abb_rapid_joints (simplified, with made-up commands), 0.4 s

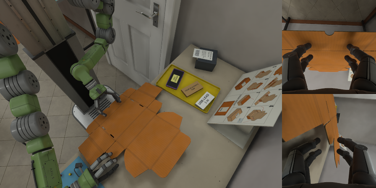R joints 26 33 23 17 122 -132 -70, 590 -191 861, 12 97 -19, -12 20 97, 44, tips 18 -30 147, 18 30 146, -18 30 147, -18 -30 147. L joints -66 -49 55 93 -16 -95 6, 361 -13 806, 74 1 -67, -1 100 0, 94, tips 18 55 147, 18 -55 147, -18 -55 147, -18 55 147. Torso joints 651. Base. Camera 753 -142 1578, -36 34 -87, 73 68 -4
T_ROB_R: MoveAbsJ [26.3,32.9,23.3,17.2,122.0,-132.4,-70.2], v10, fine, tool0;
T_ROB_R: g_MoveTo 43.8;
T_ROB_R: Set_thumb [18.4,-29.8,146.5];
T_ROB_R: Set_index [18.4,30.0,146.4];
T_ROB_R: Set_middle [-18.4,30.0,146.5];
T_ROB_R: Set_ring [-18.4,-30.0,146.8];
T_ROB_L: MoveAbsJ [-66.2,-49.4,54.7,93.4,-15.6,-94.8,6.5], v10, fine, tool0;
T_ROB_L: g_MoveTo 93.7;
T_ROB_L: Set_thumb [18.4,55.0,147.0];
T_ROB_L: Set_index [18.4,-54.7,146.9];
T_ROB_L: Set_middle [-18.4,-54.7,147.1];
T_ROB_L: Set_ring [-18.4,54.7,147.0];
Set_torso [650.9];
Set_base [0.0,0.0,0.0];

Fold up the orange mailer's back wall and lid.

T_ROB_R: MoveAbsJ [19.2,24.3,29.4,23.6,119.2,-123.0,-70.6], v200, fine, tool0;
T_ROB_R: g_MoveTo 43.7;
T_ROB_R: Set_thumb [18.4,-29.9,146.5];
T_ROB_R: Set_ring [-18.4,-30.1,146.8];
T_ROB_L: MoveAbsJ [-66.2,-49.3,54.8,93.3,-15.6,-94.9,6.4], v10, fine, tool0;
T_ROB_L: g_MoveTo 93.6;
T_ROB_L: Set_thumb [18.4,55.1,147.0];
T_ROB_L: Set_index [18.4,-55.0,145.8];
T_ROB_L: Set_middle [-18.4,-55.1,147.0];
T_ROB_L: Set_ring [-18.4,55.1,147.0];
